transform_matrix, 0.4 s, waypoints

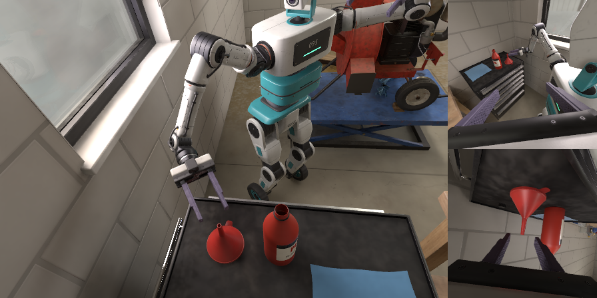R 437 -698 136, 96 -17 -21, 17 98 0, 66. L 304 59 417, -1 -83 -56, -100 -4 9, 128. Camera 786 -796 736, -62 31 -72, 56 81 -14
right matrix: -0.203 0.173 0.964 0.437 0.036 0.985 -0.169 -0.698 -0.978 0.000 -0.207 0.136; gripper: 0.066
left matrix: 0.095 -0.995 -0.011 0.304 -0.555 -0.044 -0.830 0.059 0.826 0.085 -0.557 0.417; gripper: 0.128

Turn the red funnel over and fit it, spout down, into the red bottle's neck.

right matrix: -0.205 0.174 0.963 0.474 0.036 0.985 -0.170 -0.704 -0.978 0.000 -0.208 0.095; gripper: 0.048
left matrix: 0.095 -0.995 -0.012 0.304 -0.556 -0.044 -0.830 0.059 0.826 0.086 -0.557 0.417
